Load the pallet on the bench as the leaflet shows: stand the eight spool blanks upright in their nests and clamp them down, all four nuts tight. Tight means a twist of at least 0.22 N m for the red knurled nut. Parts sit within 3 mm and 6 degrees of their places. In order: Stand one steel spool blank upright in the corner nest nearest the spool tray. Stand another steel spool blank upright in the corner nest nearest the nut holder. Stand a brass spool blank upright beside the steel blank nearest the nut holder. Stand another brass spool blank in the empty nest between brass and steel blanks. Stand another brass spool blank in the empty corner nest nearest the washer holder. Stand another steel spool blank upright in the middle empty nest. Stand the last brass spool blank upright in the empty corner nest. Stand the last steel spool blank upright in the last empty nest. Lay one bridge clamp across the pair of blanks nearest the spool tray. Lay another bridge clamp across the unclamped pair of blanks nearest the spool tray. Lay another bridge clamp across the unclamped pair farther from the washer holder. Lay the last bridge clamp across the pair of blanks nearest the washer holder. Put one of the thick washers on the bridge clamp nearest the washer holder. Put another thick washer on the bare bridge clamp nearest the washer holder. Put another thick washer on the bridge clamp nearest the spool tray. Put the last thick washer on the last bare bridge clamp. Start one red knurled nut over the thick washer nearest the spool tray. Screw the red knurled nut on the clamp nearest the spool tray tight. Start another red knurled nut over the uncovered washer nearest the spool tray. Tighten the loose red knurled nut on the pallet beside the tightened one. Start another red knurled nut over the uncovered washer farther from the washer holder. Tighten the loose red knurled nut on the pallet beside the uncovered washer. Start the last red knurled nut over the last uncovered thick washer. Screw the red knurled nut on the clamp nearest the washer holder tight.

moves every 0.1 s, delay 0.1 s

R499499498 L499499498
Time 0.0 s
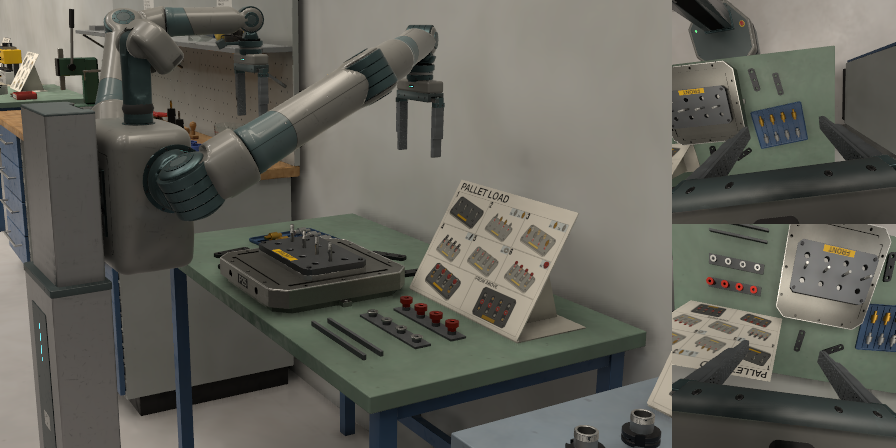C514 R549594798500600500449500586128e514541721 L440583889500600500449500586128e359522863

B501502501
B503509502
B506518503
B508528505
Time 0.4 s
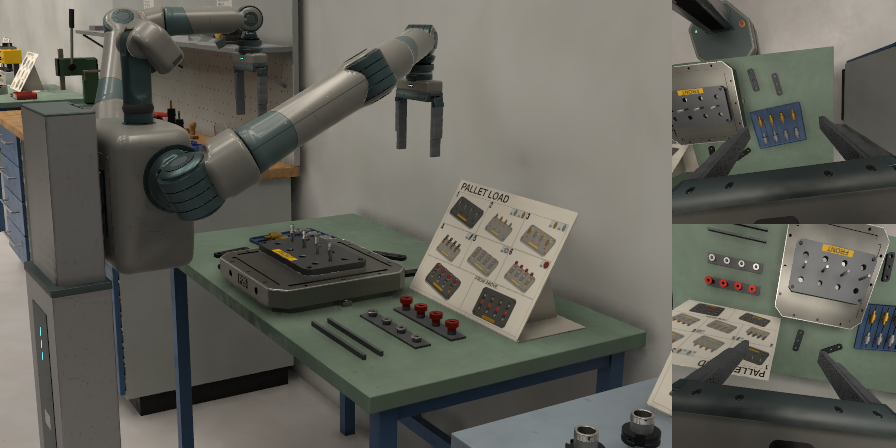C514 R548594800500600500449500586128e514541723 L439583890500600500449500586128e358522865

B511536508
L498500502 B513543509
B515549510
B516555512
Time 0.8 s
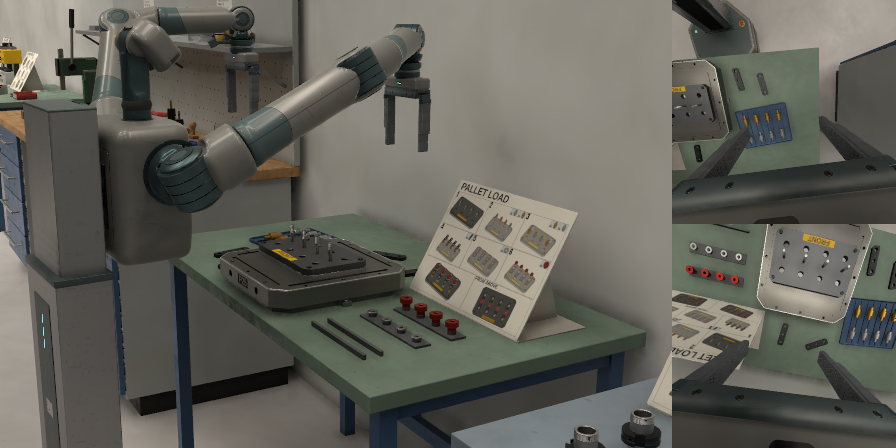C514 R542594822500600500447500585128e510541741 L431583910500600500447500585128e351522879

B518559513
B519562513
B519564513
B519565514
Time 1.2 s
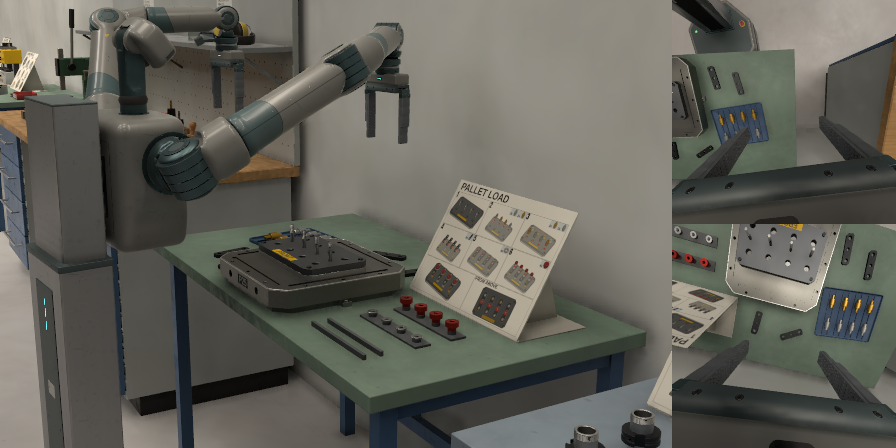C514 R531594855500600500444500583128e502541772 L416583938500600500443500583128e338522904

B519564514
B519562513
B518558512
B516553511
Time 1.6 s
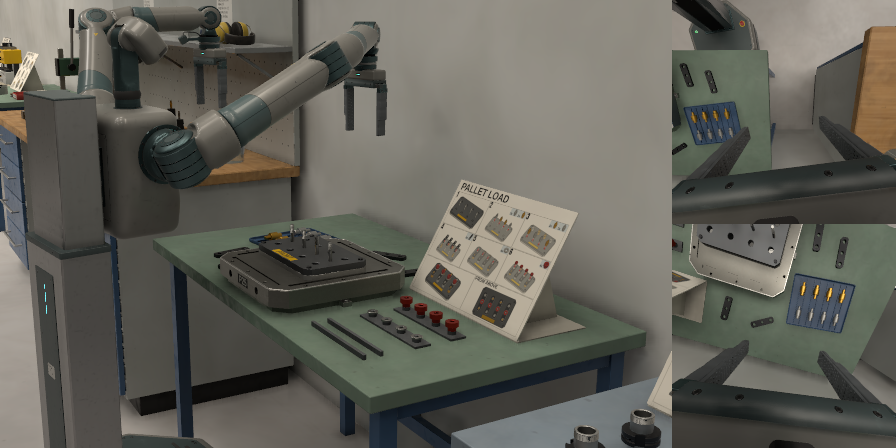C514 R518594889500600500440500580128e493541805 L400583968500600500440500580128e323522930

B514548510
B512541509
B510534508
B508525506
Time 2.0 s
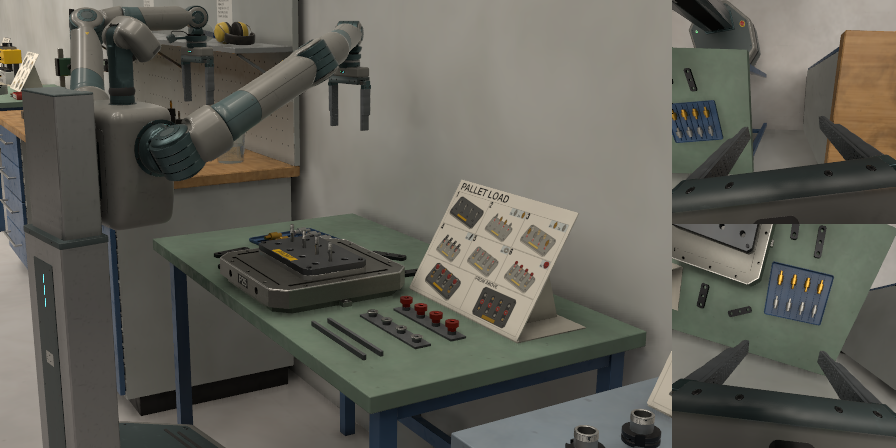C514 R507594913500600499438500578128e485541830 L387583988500600500438501578128e311522950

B506516503
B503507501
hold
L500498497
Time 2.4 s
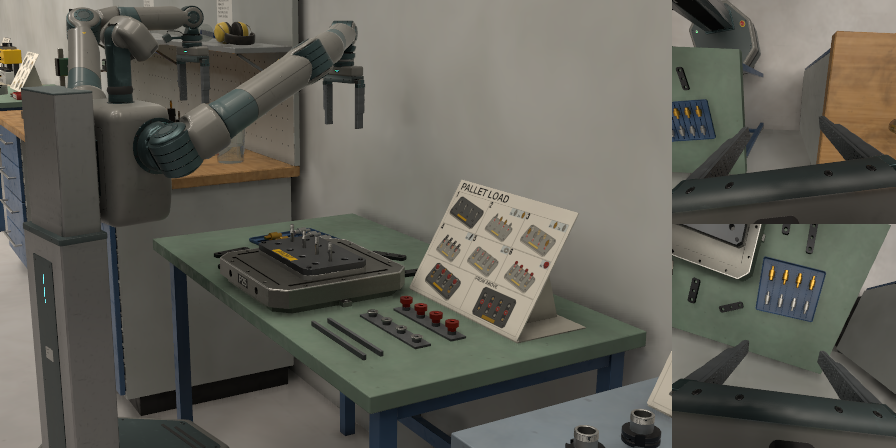C514 R505594921500600499437500578128e482541839 L384583995500600499437500578128e307522957

hold
hold
hold
hold
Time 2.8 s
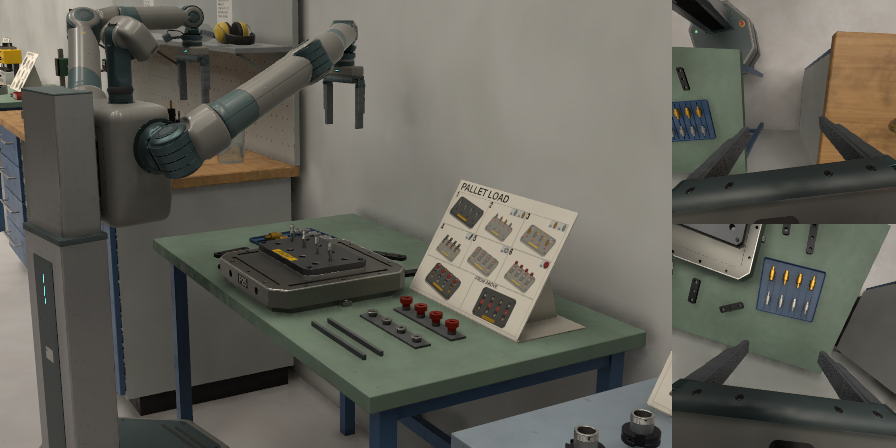C514 R505594920500600500437500578128e481541839 L384583994500600500437500578128e307522957

hold
hold
hold
hold
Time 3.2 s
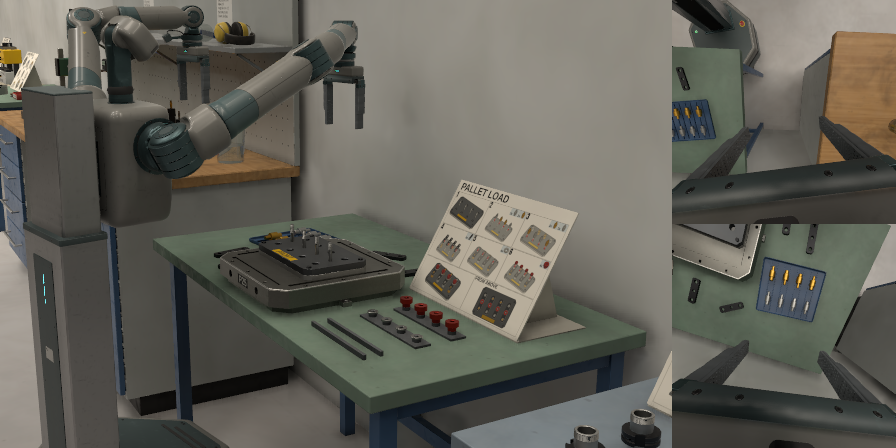C514 R505594920500600500437500578128e481541839 L384583994500600500437500578128e307522957

hold
R492511498499500502500
R483523498497501504474
R473539498495502506500
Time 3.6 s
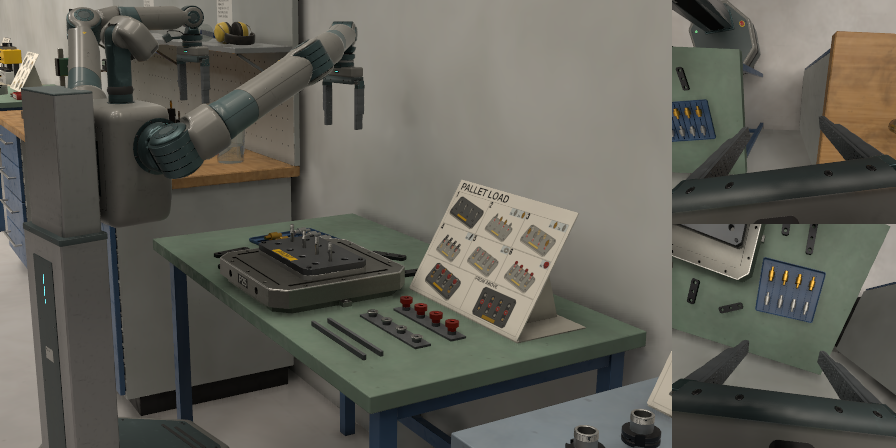C514 R504595920499600499437500578128e482541839 L384583994500600500437500578128e307522957

R466549499494502508460
R462557499493502509473
R461561499492502510474
R461563499492502510500e502536518
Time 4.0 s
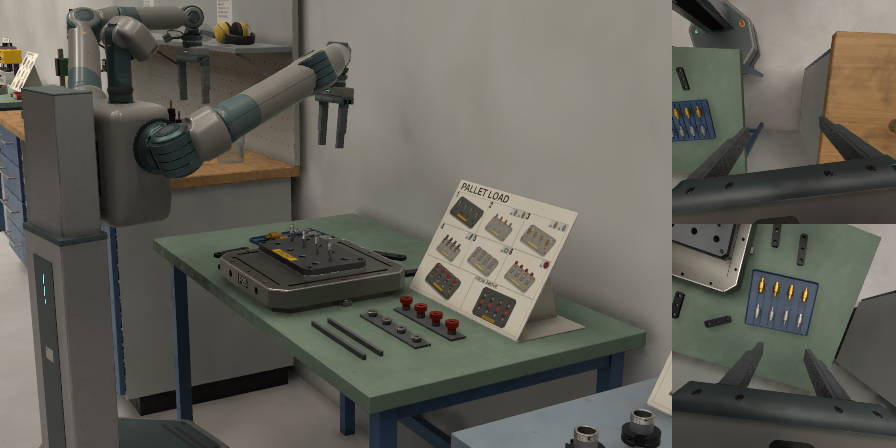C514 R493611921491599492439500579060e484548841 L384583994500600500437500578128e307522957

R462565498492502510492e501538518
R465566498493502510500e501542519
R467567498493502510500e500547520
R471568499493503510500e497550522
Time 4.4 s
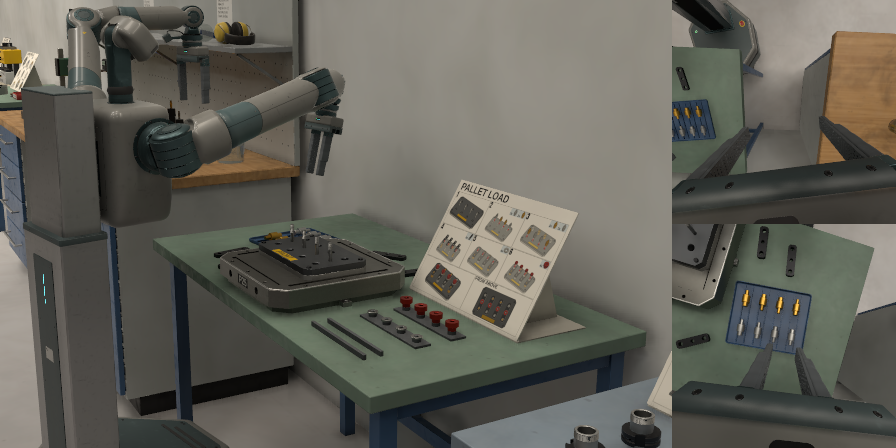C514 R481633921479597484441500581042e485559846 L384583994500600500437500578128e307522957

R475569499493503510500
R481571499493502510500
R486568498494502509500
R492551498
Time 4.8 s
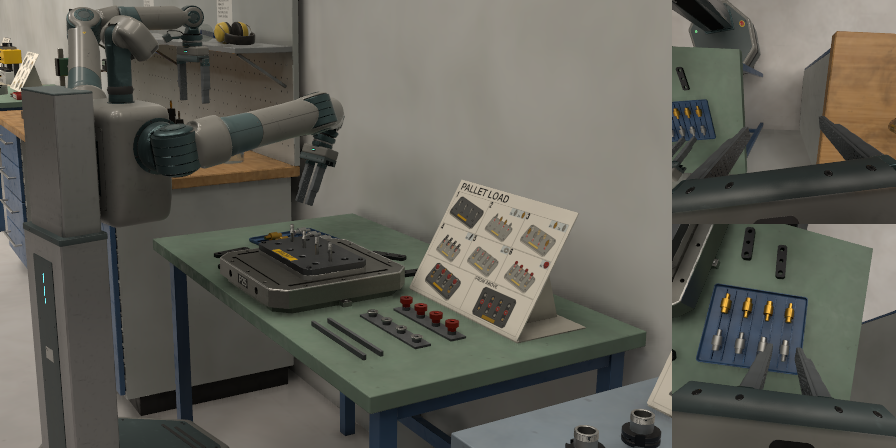C514 R474655921468592477443500582042e484575852 L384583994500600500437500578128e307522957

R496529498
R499512498500500501500
hold
hold
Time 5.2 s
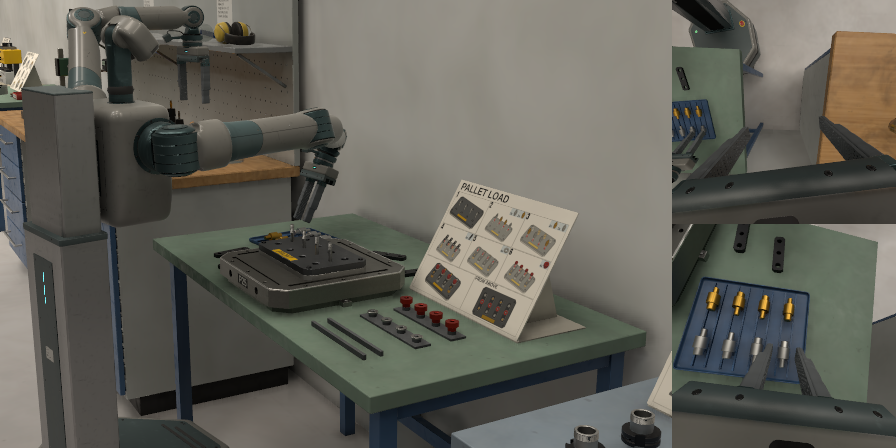C514 R472666921464590475444500583042e483586855 L384583994500600500437500578128e307522957

hold
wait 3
R499497497
hold
hold
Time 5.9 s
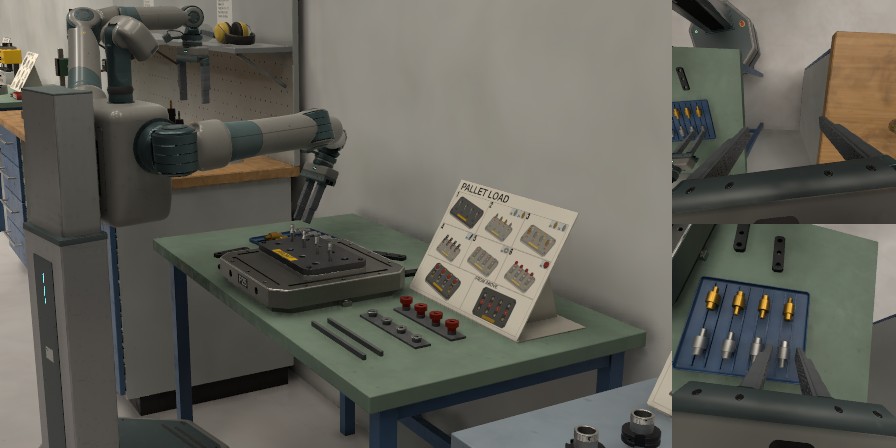C514 R472666921464590475443500582042e483586855 L384583994500600500437500578128e307522957

hold
hold
R500506499
R501513500
R501518500
